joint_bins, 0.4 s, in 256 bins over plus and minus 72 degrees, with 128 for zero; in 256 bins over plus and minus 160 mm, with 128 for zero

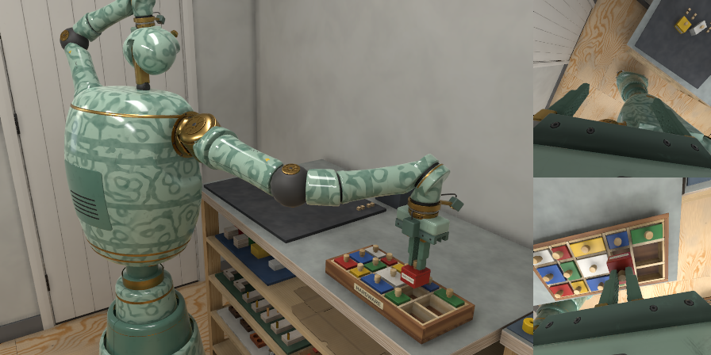R joints 134 106 -114 59 115 -119 14, 206 -773 120, -2 0 -100, -33 -95 1, 14. L joints 168 51 -105 109 -95 143 -173, 287 239 485, 10 0 -100, 0 -100 0, 110. Torso joints 333. Base. Camera -751 -1124 680, 72 60 -34, 64 -77 -1

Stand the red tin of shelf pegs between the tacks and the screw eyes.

128 128 124 127 127 133 125 0 128 128 128 128 128 128 128 255 128 128 128 128
